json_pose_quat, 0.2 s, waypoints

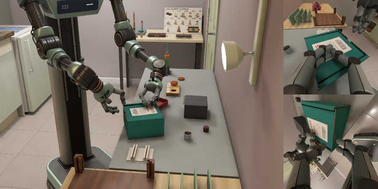R 569 -65 934, -1 67 -74, -26 -72 -64, 26, tips 0 -21 145, 12 23 146, -12 21 146. L 592 70 912, 50 -76 -42, -84 -55 0, 0, tips 0 7 144, 12 -2 146, -12 -2 145. Base. Camera 1620 -735 1521, -73 55 -40, 61 79 -1
{"right": {"position": [0.569, -0.065, 0.934], "rotation": [0.355, -0.926, 0.122, 0.052], "gripper": 0.026, "thumb": [0.000, -0.021, 0.145], "index": [0.012, 0.023, 0.146], "middle": [-0.012, 0.021, 0.146]}, "left": {"position": [0.592, 0.070, 0.912], "rotation": [0.255, 0.741, -0.402, 0.474], "gripper": 0.000, "thumb": [0.000, 0.007, 0.144], "index": [0.012, -0.002, 0.146], "middle": [-0.012, -0.002, 0.145]}, "base": [0.000, 0.000, 0.000]}

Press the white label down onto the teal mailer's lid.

{"right": {"position": [0.560, -0.089, 0.947], "rotation": [0.380, -0.916, 0.118, 0.049], "gripper": 0.024, "index": [0.012, 0.020, 0.146], "middle": [-0.012, 0.020, 0.146]}, "left": {"position": [0.592, 0.049, 0.919], "rotation": [0.268, 0.730, -0.421, 0.467], "thumb": [0.000, 0.006, 0.144], "middle": [-0.012, -0.002, 0.146]}}
